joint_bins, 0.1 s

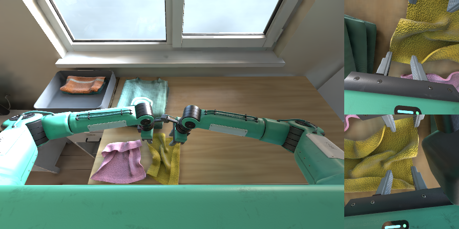R joints 51 30 -82 109 59 -68 -14, 447 2 797, 0 37 -93, 100 1 0, 42. L joints 56 35 -88 108 57 -82 -14, 469 111 777, 1 0 -100, -100 -1 -1, 42. Torso joints 676. Base. Head 0 54. Camera 128 -1 1456, 58 0 -81, 0 -100 0

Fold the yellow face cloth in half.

128 128 128 128 128 128 128 97 128 128 128 128 128 128 128 97 128 128 128 128 128 128
